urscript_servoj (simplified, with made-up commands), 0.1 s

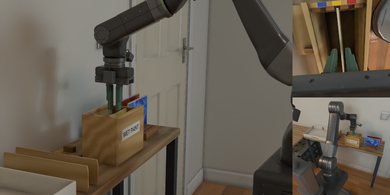R joints -13 45 71 0 63 94, 636 61 157, 1 -1 -100, -99 -15 -1, 16. Torso joints 467. Camera -145 1172 460, 50 -84 -20, -86 -52 2
servoj([-0.2220, 0.7917, 1.2376, -0.0086, 1.1055, 1.6468])
rq_move(218)
set_torso([0.467])

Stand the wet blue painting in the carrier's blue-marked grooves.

servoj([-0.2031, 0.7618, 1.2114, -0.0081, 1.1627, 1.6272])
